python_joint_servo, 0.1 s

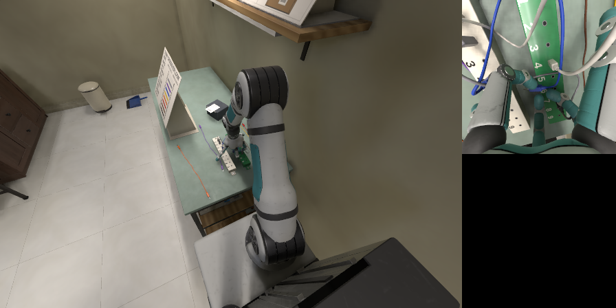R joints 12 34 110 -12 32 156, 566 -136 27, 6 -13 -99, -92 -38 0, 22, tips 0 -18 133, 113 -36 129, 13 16 133, -10 14 133, -112 -37 130. Torso joints 640. Base. Head -25 51. Camera 11 154 780, 57 -27 -78, -42 -91 0
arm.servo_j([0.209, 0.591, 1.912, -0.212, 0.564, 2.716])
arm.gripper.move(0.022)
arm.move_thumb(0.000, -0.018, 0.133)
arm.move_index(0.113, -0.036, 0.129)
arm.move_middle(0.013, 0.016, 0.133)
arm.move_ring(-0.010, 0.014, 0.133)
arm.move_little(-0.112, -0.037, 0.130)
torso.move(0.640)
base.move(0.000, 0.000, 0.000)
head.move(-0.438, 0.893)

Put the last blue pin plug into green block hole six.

arm.servo_j([0.209, 0.591, 1.914, -0.212, 0.563, 2.718])
arm.gripper.move(0.012)
arm.move_thumb(0.000, -0.013, 0.133)
arm.move_index(0.112, -0.037, 0.130)
arm.move_middle(0.009, 0.013, 0.133)
arm.move_ring(-0.007, 0.009, 0.133)
arm.move_little(-0.113, -0.037, 0.129)
